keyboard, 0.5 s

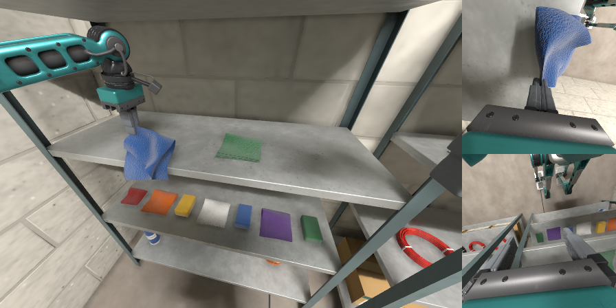R 242 88 85, 0 100 0, -98 0 21, 94. L -294 200 423, -13 99 3, -21 1 -98, 3. Camera 1234, 0 57 82, 100 0 0

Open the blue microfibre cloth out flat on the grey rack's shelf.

L> a36 r48 s89 i6 e2 j25 z2
